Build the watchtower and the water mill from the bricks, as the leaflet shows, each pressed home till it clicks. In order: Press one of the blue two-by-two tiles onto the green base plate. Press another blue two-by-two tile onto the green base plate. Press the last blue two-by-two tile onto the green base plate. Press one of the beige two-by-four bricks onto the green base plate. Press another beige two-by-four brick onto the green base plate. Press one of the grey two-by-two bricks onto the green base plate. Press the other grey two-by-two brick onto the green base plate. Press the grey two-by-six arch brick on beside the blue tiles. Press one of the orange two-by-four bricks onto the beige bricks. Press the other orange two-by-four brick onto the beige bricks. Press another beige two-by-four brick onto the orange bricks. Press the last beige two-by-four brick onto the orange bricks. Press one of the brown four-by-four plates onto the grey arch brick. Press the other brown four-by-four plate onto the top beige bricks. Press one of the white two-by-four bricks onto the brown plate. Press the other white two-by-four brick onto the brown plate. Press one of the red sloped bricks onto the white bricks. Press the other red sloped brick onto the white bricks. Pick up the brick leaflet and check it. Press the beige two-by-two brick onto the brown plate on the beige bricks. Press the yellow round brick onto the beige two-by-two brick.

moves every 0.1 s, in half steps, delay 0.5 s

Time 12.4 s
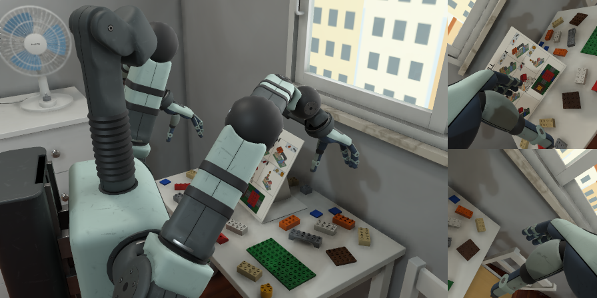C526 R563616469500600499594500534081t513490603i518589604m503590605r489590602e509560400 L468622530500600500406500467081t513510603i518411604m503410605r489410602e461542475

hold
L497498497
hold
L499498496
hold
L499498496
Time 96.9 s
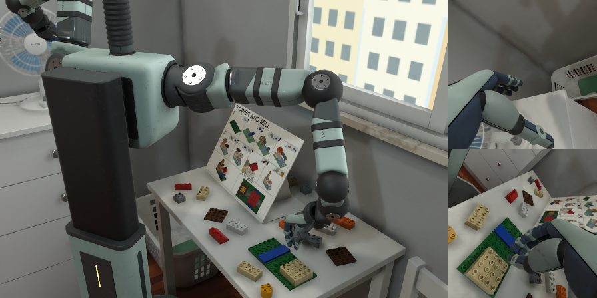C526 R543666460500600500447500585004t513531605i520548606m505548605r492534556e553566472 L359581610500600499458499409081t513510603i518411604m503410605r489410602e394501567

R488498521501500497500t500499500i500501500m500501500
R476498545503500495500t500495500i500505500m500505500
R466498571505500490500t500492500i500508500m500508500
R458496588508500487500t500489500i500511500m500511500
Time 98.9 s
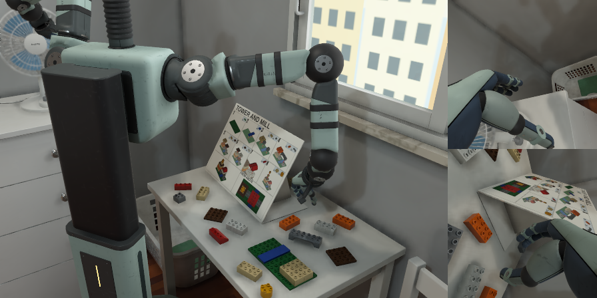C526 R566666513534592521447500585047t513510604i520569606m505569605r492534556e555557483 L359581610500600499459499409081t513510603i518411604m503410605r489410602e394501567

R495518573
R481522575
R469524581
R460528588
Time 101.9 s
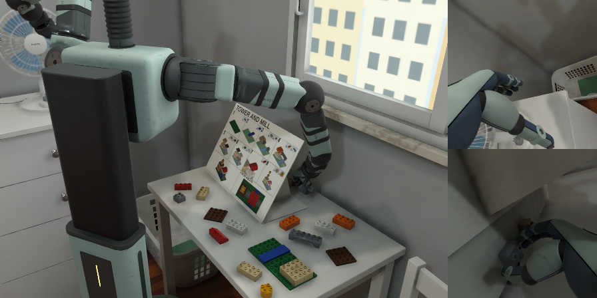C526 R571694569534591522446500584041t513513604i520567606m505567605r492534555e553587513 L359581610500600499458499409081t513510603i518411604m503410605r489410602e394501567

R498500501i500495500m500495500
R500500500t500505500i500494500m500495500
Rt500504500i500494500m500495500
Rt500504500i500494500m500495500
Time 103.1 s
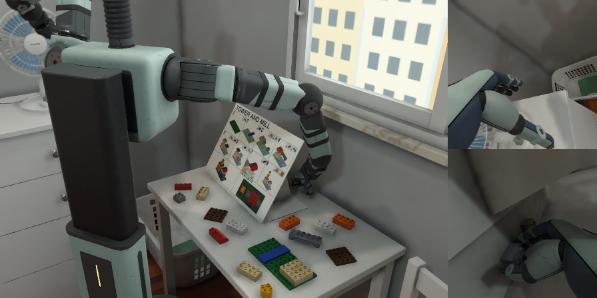C526 R571694569534591522446500584028t513517604i520558605m505558605r492534555e553588513 L359581610500600499458499409081t513510603i518411604m503410605r489410602e394501567

R544480405499530509500r500500498e507482420
R541480403499534509500
R540480406498536507500r500500498
R530480407497536505500
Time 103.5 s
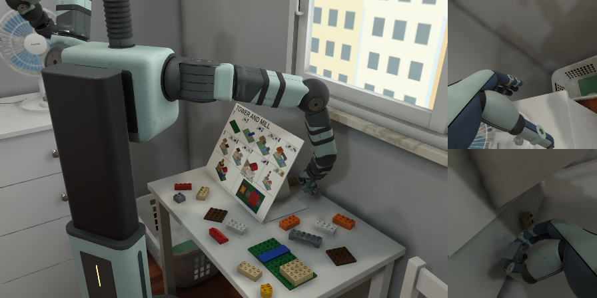C526 R576689557534592518454499589026t513519604i520558605m506558605r492534552e556582503 L359581610500600499458499409081t513510603i518411604m503410605r489410602e394501567

R513480408499538504500
R479486419499538504500r500501499
R444492436497536505500e449512376
R421494453497536503500
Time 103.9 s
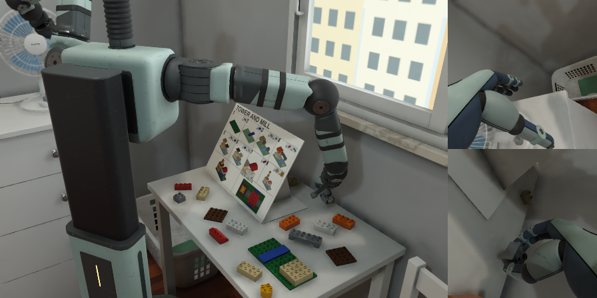C526 R585685536532594509478498597026t513519604i521557605m506558605r492534550e556578486 L359581610500600499458499409081t513510603i518411604m503410605r489410602e394501567

R416494465496536501500
R412498473498538501500r500501499
R413500475498538501500
R412500473497538499500e475520472
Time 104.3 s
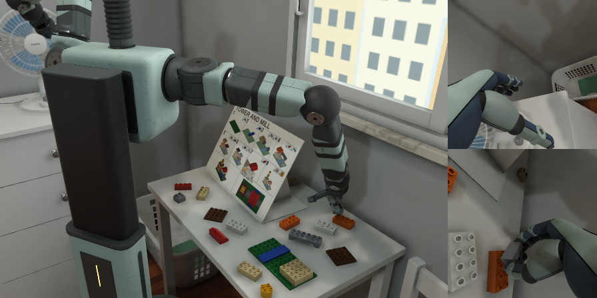C526 R582682519529596499506499600026t513519604i521557605m506558605r492535548e548577461 L359580609500600499458499409081t513510603i518411604m503410605r489410602e394501567

R409500472497538497500e465536467
R409498470497538497500e442558455
R408498466496538495500e407586445
R407502458496536495500e373600443
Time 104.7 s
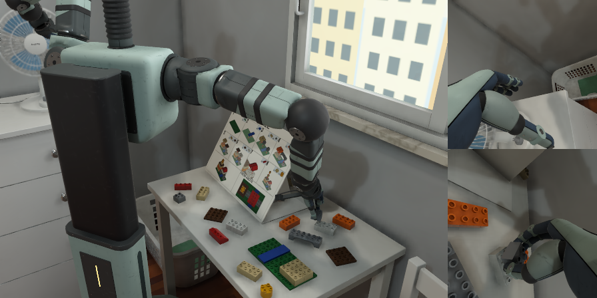C526 R563682512527596489533501594026t513519604i521557605m506558605r492535547e540579450 L359581610500600499459499409081t513510603i518411604m503410605r489410602e394501568

R416504446494536495500e377588463
R449508424494536494500e430542482
R487510405494532494500e475494487
R519512400496528493500e500468485
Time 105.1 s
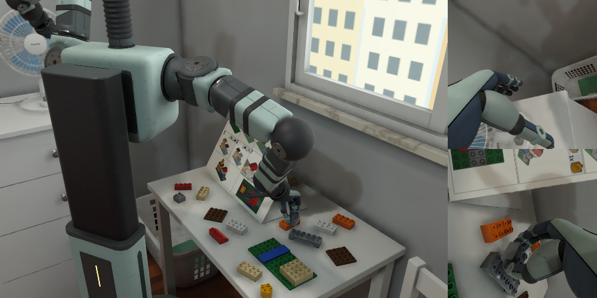C526 R543681505525594479559502581026t513519604i521557605m506558605r492536547e527591441 L359581610500600499458499409081t513510603i518411604m503410605r489410602e394501568

R537514409496524493500
R534516429496518495500
R522518451499512496500
R513510473
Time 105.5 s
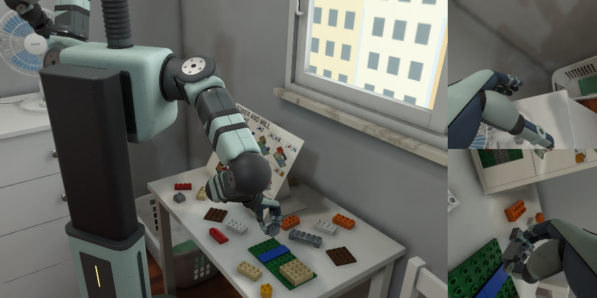C526 R531683490522593470577502563026t513519604i521557605m506558605r492536547e511601435 L358581610500600499458500409081t513510603i518411604m503410605r489410602e394501568

hold
R500500500
Rt503520495
R500502500498500501500
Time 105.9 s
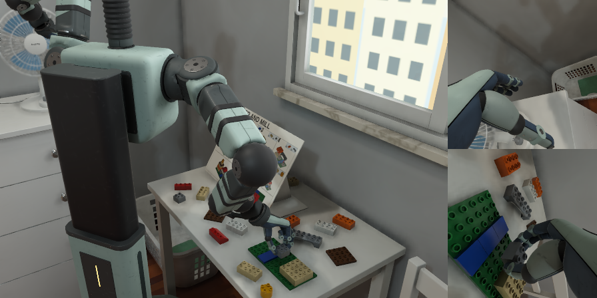C526 R537686474521591465586500552026t513519604i521557605m506558605r492536547e513595433 L359581609500600499458500409081t513510603i518411604m503410605r489410602e394501568

R500516500496502499500
R501528502496502499500e497528511
R501524502e506520513
R501512502e512510511
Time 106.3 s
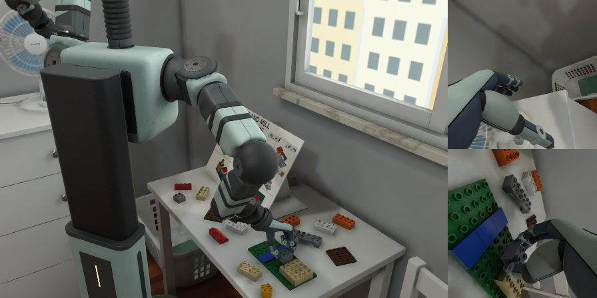C526 R538687473521591465586500551026t513519604i521557605m506558605r492536547e514594433 L359581610500600499458500409081t513510603i518411604m503410605r489410602e394501568

R500506500
hold
hold
hold
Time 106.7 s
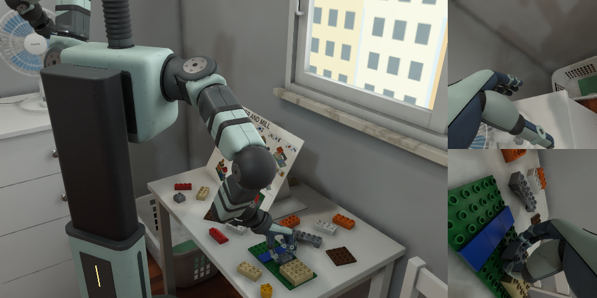C526 R538691473521590462586501550026t514519604i521557605m506558605r492536547e514598435 L359581610500600500458500409081t513510603i518411604m503410605r489410602e394501568

R499508498t504530488i498485495m499487495
R501514497t506539482i497481494m499482493
R501522496t506540481
R501526496t505539481i497481493m499483492
R502526493t506539482
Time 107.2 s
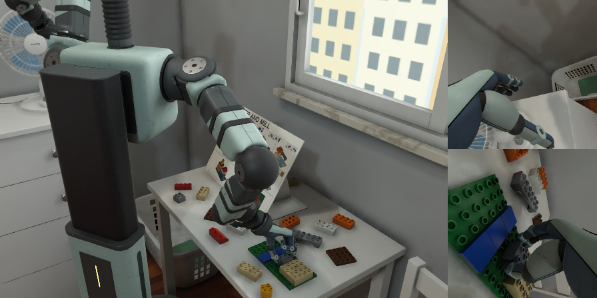C526 R538691473521590462586501550026t513519604i520557605m506558605r492536547e515599436 L359581610500600499458500409081t513510603i518411604m503410605r489410602e394501567

Rt506537484i499483494m499484493
Rt506535486i500484496m499486495
Rt506534486i500486496m499487495
R501522491t504527492i499489498m499490497
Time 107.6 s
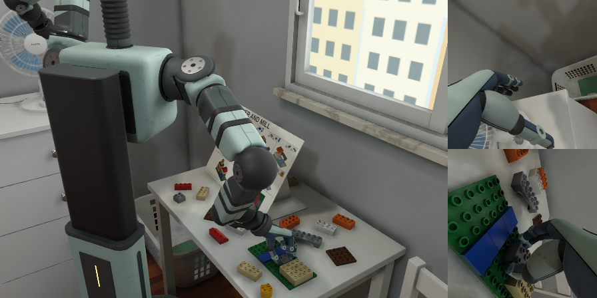C526 R538692474522590463587499550025t511519604i519555604m506557604r492536547e514600436 L358581610500600499458500409081t513510603i518411604m503410605r489410602e394501568

R500510492t501510498i499497499m500497499
R500500492t499500500i500501500m501500500
R501496491t500499500m500500499
Ri500501500
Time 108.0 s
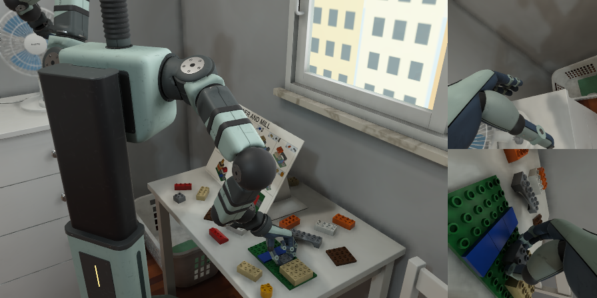C526 R538692474522590463587499550025t510517604i519554604m506556604r492536547e514600436 L358581610500600499458500409081t513510603i518411604m503410605r489410602e394501567

R499494498t500500499m500501500
R498492501t500498499i500504500m500503500
R498488501t500494500i500509501m500508501r500499502
R500484500t501495500i500512501m500508501r500499504
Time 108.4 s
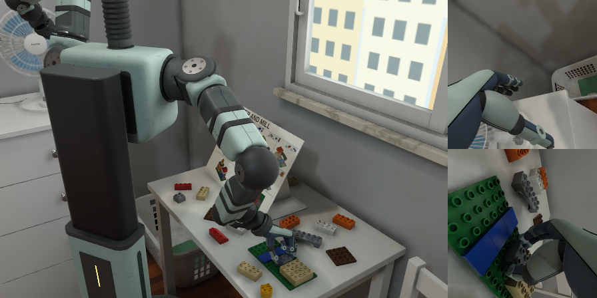C526 R539692473521590462586501550028t510515604i519555604m506557604r492536547e515599436 L359581610500600499458499409081t513510603i518411604m503410605r489410602e394501567

R500484500t502498501i501508501r500498505
R500486500t502501501i501503501r500499505
R501486497510500505500i501499500r500499504
R503490495521498512500t501502500r500500503
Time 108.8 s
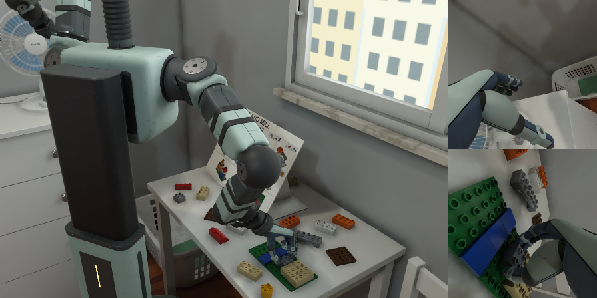C526 R538690473521590462586501550034t510513604i519559604m506560604r492535547e516597436 L359581610500600499458500409081t513510603i518411604m503410605r489410602e394501567

R502492493524498516500
R504494492524498516500
R502494493526498515500
R500492494526498515500
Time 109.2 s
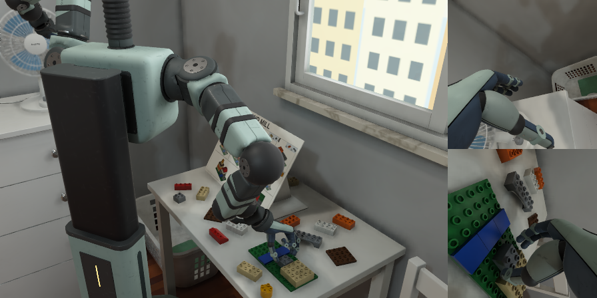C526 R539687472520591465586501550043t512511605i520567605m506566605r492534553e519593436 L359581610500600499458500409081t513510603i518411604m503410605r489410602e394501567

R502492493526498515500
R502494493523498514500
R501496496513498508500
hold
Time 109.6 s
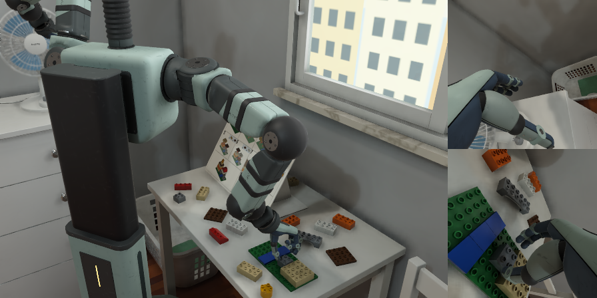C526 R539686472510598482585501552041t512512604i520566605m506566605r492534555e531581441 L359581610500600499458499409081t513510603i518411604m503410605r489410602e394501567

hold
hold
hold
hold
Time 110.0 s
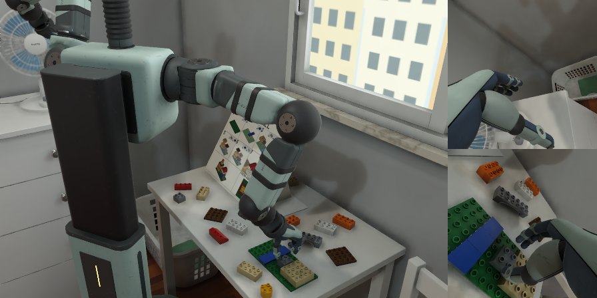C526 R539685471500600498585501553041t512512604i520566605m506566605r492534555e536576445 L359581610500600499458499409081t513510603i518411604m503410605r489410602e394501567

R498500501
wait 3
Rt500503500i500497500m499497500
Rt500505500i500495500m499496500
Rm500496500
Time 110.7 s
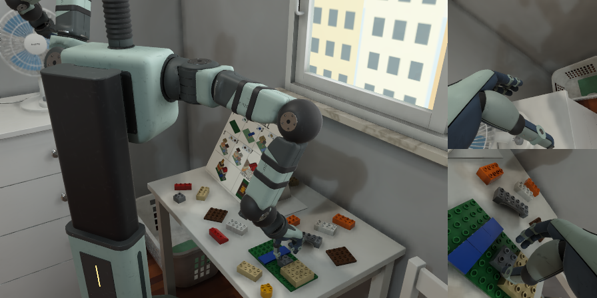C526 R539685471500600498585501553041t512512604i520566605m506566605r492534555e536576445 L359581610500600499458499409081t513510603i518411604m503410605r489410602e394501567

Rt500504500i500496500m500496500
Rt500504500i500496500m500496500
Rt500504500i500496500m500496500
Rt500504500i500496500m500496500
Rt500504500i500496500m500496500
Rt500504500i500496500m500496500
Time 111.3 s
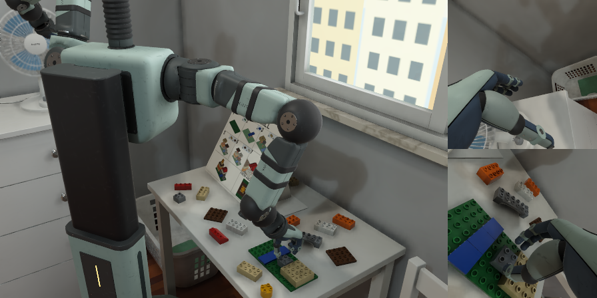C526 R539685471500600498585501553033t513517604i520562605m505562605r492534555e536576445 L359581610500600499458500409081t513510603i518411604m503410605r489410602e394501567

Rt500504500i500496500m500496500
Rt500504500i500496500m500496500
Rt500504500i500496500m500496500
Rt500505500i500496500m500496500
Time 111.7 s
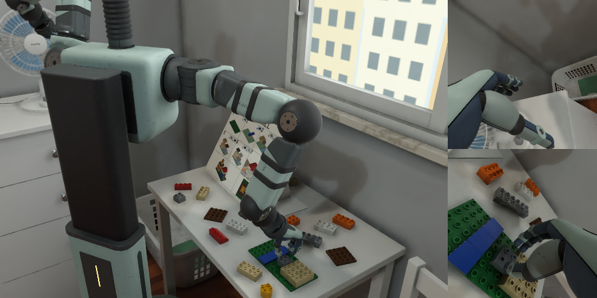C526 R539685471500600498585501553024t513521605i520557605m505557605r492534555e536576445 L359581610500600499458499409081t513510603i518411604m503410605r489410602e394501567

Rt500505500i500496500m500496500
Rt500504499i500498500m500499500
Rt501515494i499493497m500493497r500500499
Rt500501500i500499500m500501500r500500501
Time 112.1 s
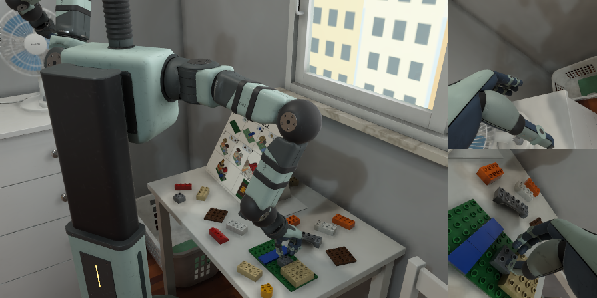C526 R539685471500600498585501553015t513525605i520552605m505553605r492534555e536576445 L359581610500600499458499409081t513510603i518411604m503410605r489410602e394501567

Rt501508498i499496499m500496499r500500499
Rt502513494i499493497m499494497r500500498
Rt499496502i500501501m500501502r500500501
R500506500502500499500m500502502r500500501
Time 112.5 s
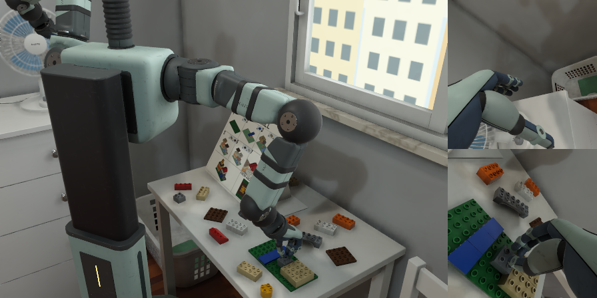C526 R539685471500600498585501553006t513531604i520548605m505549605r492534555e536576445 L359581610500600499458499409081t513510603i518411604m503410605r489410602e394501567

R499520498
R497526499t500496501
R496522499m500502501
R493520498
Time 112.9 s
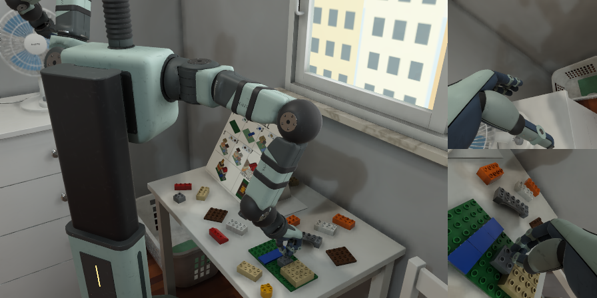C526 R539685471500600498585501553000t513539602i520545604m505544603r492534554e536576445 L359581610500600499458500409081t513510603i518411604m503410605r489410602e394501567

R492520496m501504502
R492520496497498505500t502499500i501503501m501505503
Ri502504501m501506503
Rm501507504
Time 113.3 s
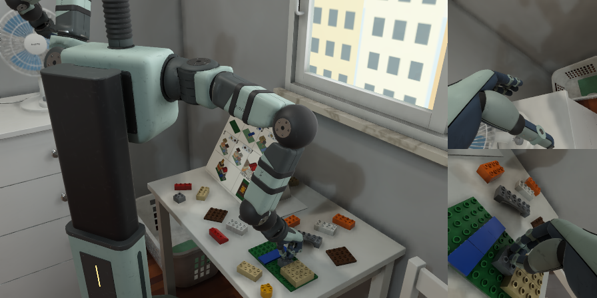C526 R540687471502600499585499553001t512532605i519546605m505545604r492534555e533579442 L359581610500600500458500409081t513510603i518411604m503410605r489410602e394501568

R492508494t503499500m501508504
R492486494i502505502m501509505e508484506
R495480497e511482509
R500484500i500500501m500502501
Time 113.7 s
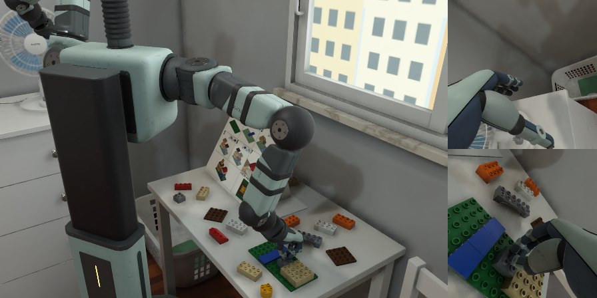C526 R540688472502600500585498553001t511531604i519545604m505544603r492534555e533579443 L358581610500600499458500409081t513510603i518411604m503410605r489410602e394501568

Rt499500501i499498500m499497499
Rt499501500m499496498
Ri499498499
Rt499497500i500503500m500502499
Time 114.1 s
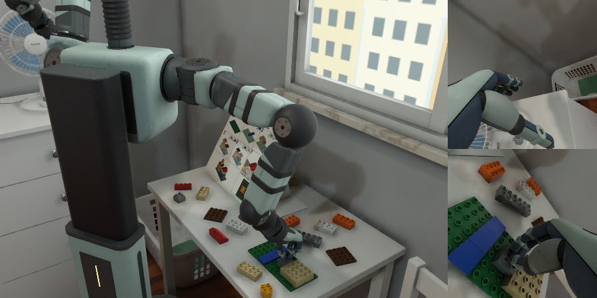C526 R539686471500600499584500554007t514531604i521549606m506551607r492534555e535577444 L359581610500600499459499409081t513510603i518411604m503410605r489410602e394501567

R498498501t499493500i500507500m500506500
R496484501500498500500t499490500i500510500m500509500
R495462504500492500500t500488500i500511500m500511500
R481454519500480500500t500488500i500512500m500512500
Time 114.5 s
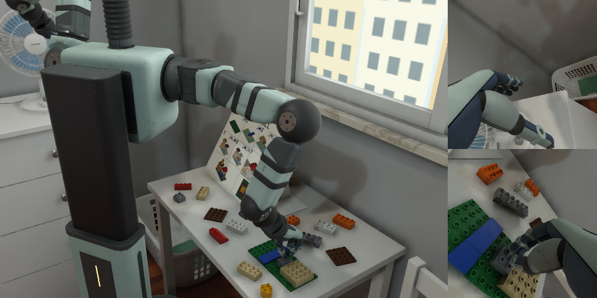C526 R539685471500600499584501554005t513531605i520548606m505549606r492534555e536576444 L359581610500600499458500409081t513510603i518411604m503410605r489410602e394501567

R459462542500464500500t500488500i500512500m500512500
R446476556499454498500t500490500i500509500m500509500
R445490559499450498500t500494500
R446500556502448499500
